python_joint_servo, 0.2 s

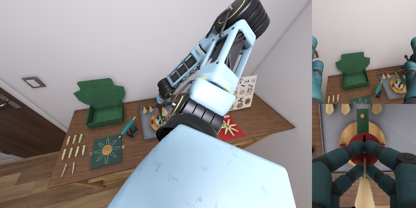R joints 15 126 -64 137 -131 37 14, 266 -496 272, 21 -30 -93, -77 -64 4, 0, tips 19 -6 130, 19 7 130, -19 9 131, -19 -7 131. L joints 73 43 2 124 -79 79 -72, 349 135 830, 47 -88 -7, -88 -47 -1, 112, tips 19 66 131, 19 -66 131, -19 -66 131, -19 66 131. Torso joints 901. Base. Head -63 49. Camera 88 -70 798, 30 -58 -76, -89 -46 0
right.servo_j([0.258, 2.191, -1.108, 2.386, -2.289, 0.650, 0.242])
right.gripper.move(0.000)
right.move_thumb(0.019, -0.006, 0.130)
right.move_index(0.019, 0.007, 0.130)
right.move_middle(-0.019, 0.009, 0.131)
right.move_ring(-0.019, -0.007, 0.131)
left.servo_j([1.266, 0.755, 0.026, 2.165, -1.381, 1.385, -1.257])
left.gripper.move(0.112)
left.move_thumb(0.019, 0.066, 0.131)
left.move_index(0.019, -0.066, 0.131)
left.move_middle(-0.019, -0.066, 0.131)
left.move_ring(-0.019, 0.066, 0.131)
torso.move(0.901)
base.move(0.000, 0.000, 0.000)
head.move(-1.091, 0.858)

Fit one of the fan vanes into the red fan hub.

right.servo_j([0.257, 2.181, -1.112, 2.382, -2.298, 0.653, 0.247])
right.move_thumb(0.019, -0.005, 0.130)
right.move_index(0.019, 0.003, 0.129)
right.move_middle(-0.019, 0.005, 0.129)
right.move_ring(-0.019, -0.003, 0.129)
